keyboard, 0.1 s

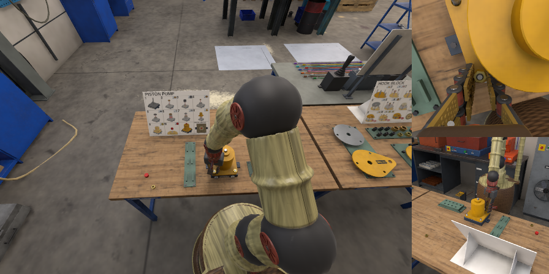R 48 830 404, 5 100 5, 98 -4 -20, 19. Base. Camera 1737, 0 79 61, 100 0 0

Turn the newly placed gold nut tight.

> i1 e11 x8
